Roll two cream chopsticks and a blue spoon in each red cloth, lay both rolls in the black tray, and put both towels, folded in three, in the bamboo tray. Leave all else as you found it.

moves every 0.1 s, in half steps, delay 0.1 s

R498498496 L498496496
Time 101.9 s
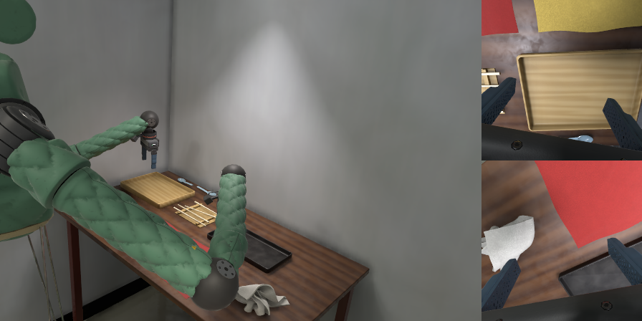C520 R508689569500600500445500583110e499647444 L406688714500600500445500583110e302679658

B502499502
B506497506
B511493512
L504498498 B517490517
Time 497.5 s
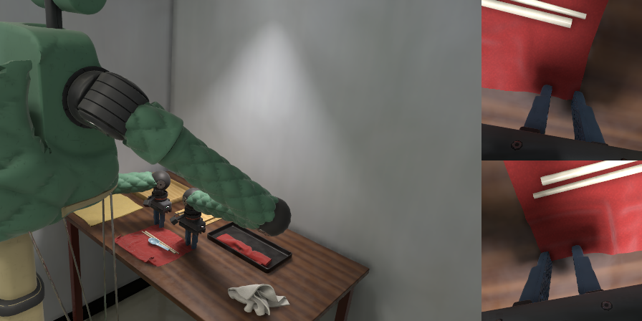C520 R471736618500600500425500566027e536640519 L431736655500600500425500566026e310681619

R497500499500500500496 L502500495
R496500502 L502500495500500500496
R496500502500500500496 L504500494500500500493
hold
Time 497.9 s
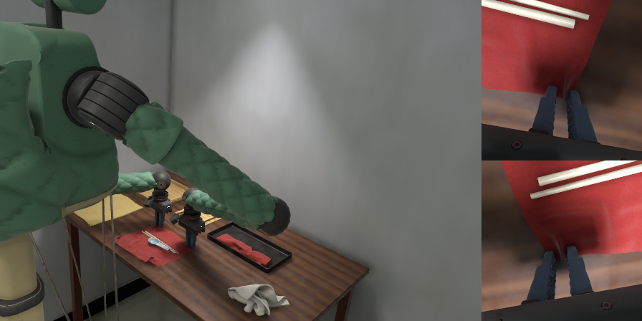C520 R471736619500600500425500566016e536641520 L432736654500600500425500566015e310682619

R497500499500500500497 L503500496500500500497
L504500494
R497500499500500500497 L504500494500500500497
R498500501e498496510
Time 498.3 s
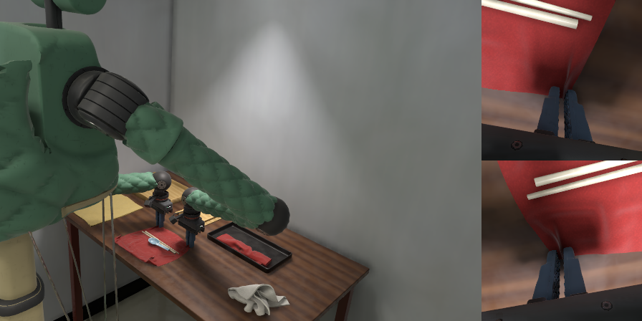C520 R470736619500600499425500566007e536641520 L432736654500600500425500566008e311682619

R498500501500500500497 L503500496500500500497
R496500500 L502500495
L502500495
R497500499502500499504 L502500495500500500504
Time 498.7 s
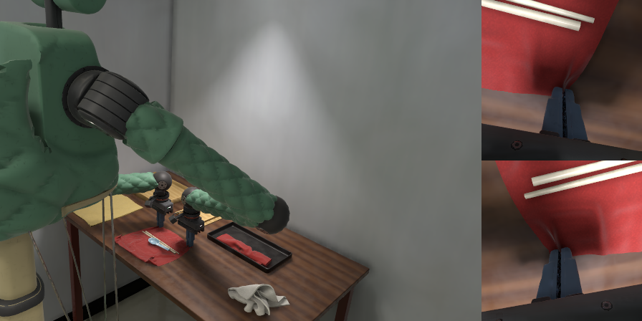C520 R470736620500600499425501566002e536640521 L433736653500600500425500566002e311682619

hold
hold
hold
hold
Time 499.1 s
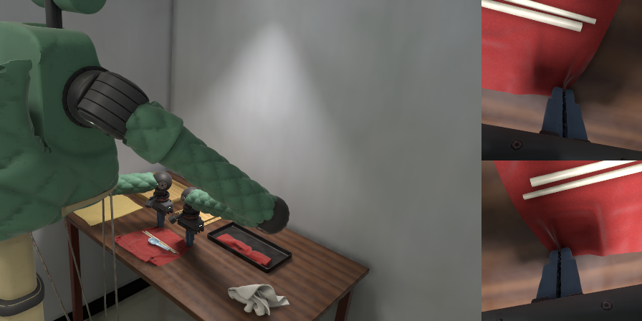C520 R470736620501600500425500566002e535640521 L433736653500600500425500566002e311682619

hold
R498494496504500498500 L499494498504500496500
R498486496508502494500 L498486496508500494500
R497478495513500489500 L496478496513500489500
R498474492516500488500 L494474492515500486500
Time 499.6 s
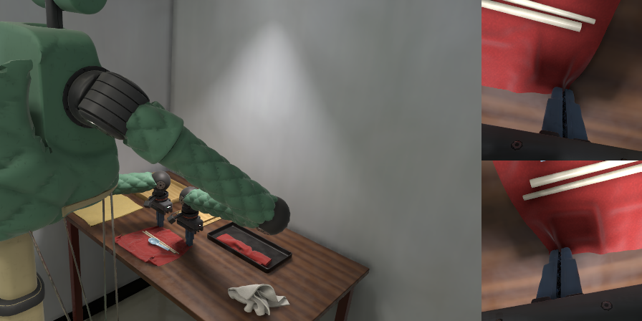C520 R469735620504600504425500566002e536640520 L433735653503600504425500566002e310682618

R497472490517500485500 L491474491517500485500
R496474491515500486500 L492474493516500488500
R493476490515500486500e504498494 L491476491516500488500
R492478488516500488500e505498493 L491476491517500485500
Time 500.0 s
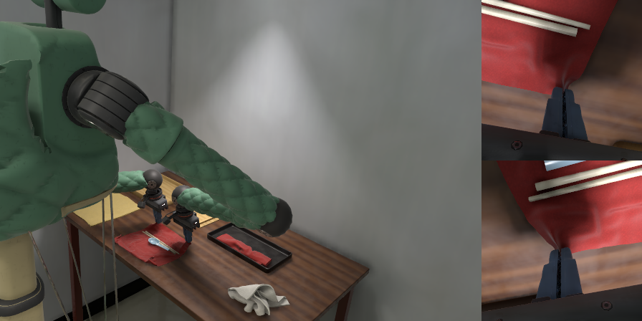C520 R469729618514598516425500566002e537640517 L431729652514598516425500566002e301680615

R491478487518500487500 L490478489517500485500
R490478485517500485500 L489480487517500485500
R489480483517500485500 L488480484517500485500
R489482483517500485500 L487482482518500487500
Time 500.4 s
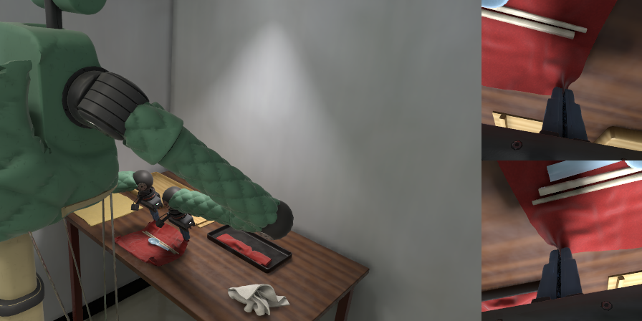C520 R467725616524593528425500566002e538641514 L429725650524593528425500566002e293679611

R487484482517500485500 L488484484518500487500
R487488482517500485500e493510495 L488486484517500485500
R487492482515500486500e493510495 L485490483515500486500
R487492482516500488500e492512493 L484494481516500488500
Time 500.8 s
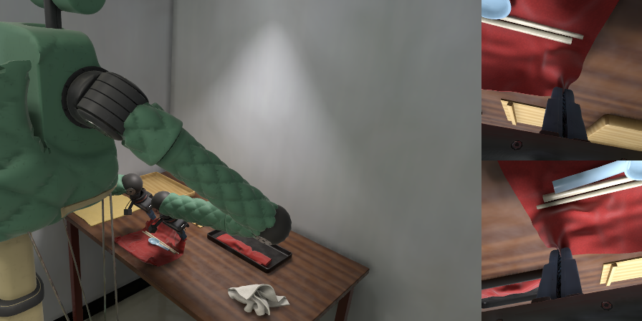C520 R464722612535585539425500566002e536643512 L426722646534586539425500566002e284677605

R486494480516500488500 L484496481516500488500
R486496480514500488500 L486496480515500486500
R483498479514500488500 L486496480513500487500
R483498479515500486500 L483498479514500488500e475492468
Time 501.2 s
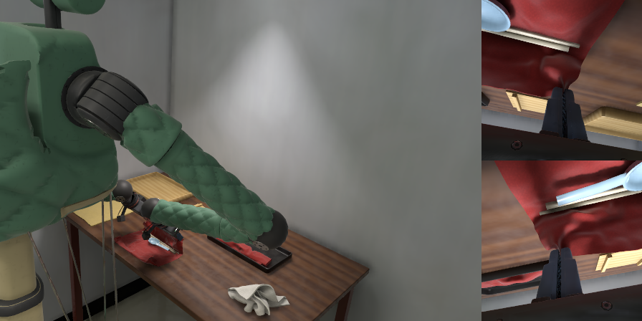C520 R461722609542577548425500566002e534646509 L422722643542577548425500566002e276675598

R486500480513500487500 L484500481514500488500e477492467
R486502480513500489500 L485502483514500488500e480494463
R486504480513500489500 L484506481514500488500e481496458
R487506482513500489500 L486506480513500489500e484498459
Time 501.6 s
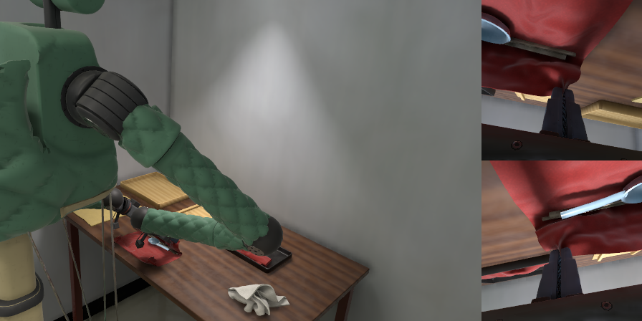C520 R457722605549568555425500566002e531650508 L419722639549568555425500566002e269673589

R486508480512500492500 L486506480510500493500e488496461
R486508480508500494500 L485506483508500494500e490496467
R488510481504500496500 L487508482506500495500e491496473
R490510485503500496500 L489510483
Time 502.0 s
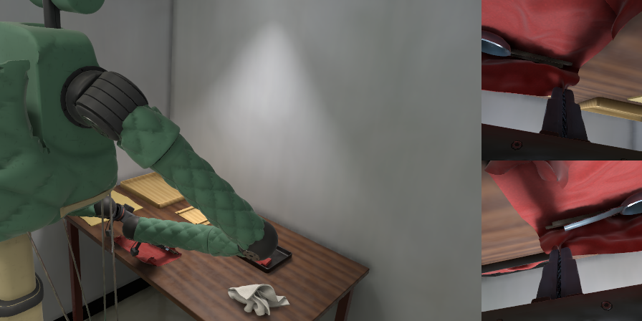C520 R454724601552561560425500566002e528654506 L416724635552561560425500566002e265671580

R492508488 L491508487502500499500
R494506492502500499500 L494506492502500499500
hold
R498498496
